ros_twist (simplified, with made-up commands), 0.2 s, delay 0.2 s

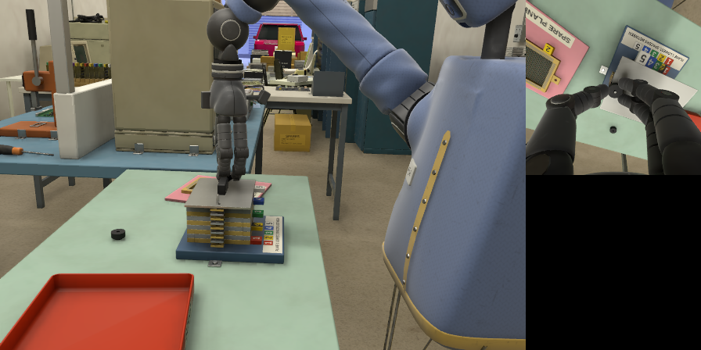R 520 -58 122, 0 0 -100, -30 96 0, 14, tips 0 -19 175, 15 17 177, -15 19 177. Base. Camera 455 829 379, -1 -96 -29, -100 0 3

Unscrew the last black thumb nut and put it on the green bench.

twist: {linear: {x: 0.002, y: 0.002, z: 0.000}, angular: {x: -0.01, y: 0.00, z: 1.79}}
gripper: {position: 0.001}
thumb: {thumb_x: 0.000, thumb_y: 0.000, thumb_z: 0.000}
index: {index_x: 0.000, index_y: 0.000, index_z: 0.000}
middle: {middle_x: 0.000, middle_y: 0.000, middle_z: 0.000}
cmd_vel: {linear: {x: 0.000, y: 0.000}, angular: {z: 0.00}}
